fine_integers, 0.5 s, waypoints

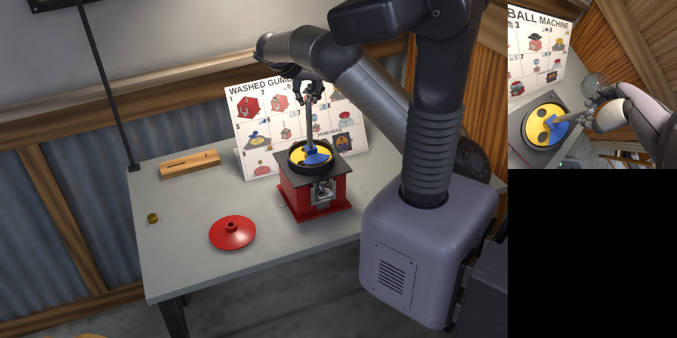R 516 -322 1090, 0 0 -100, -36 -93 0, 19, tips 13 24 104, 20 54 105, 5 56 106, -9 36 47. Base. Camera -157 514 1715, 58 -53 -61, -73 -67 -11
51560,-32152,109040,-30853,5785,-62,1861,1290,2364,10406,2006,5369,10467,541,5600,10618,-902,3594,4717,0,0,0

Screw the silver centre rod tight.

51445,-32096,109070,-28645,-12963,3,2125,1286,2234,10411,2006,5600,10568,538,5665,10522,-842,3399,5497,-3,-5,-1
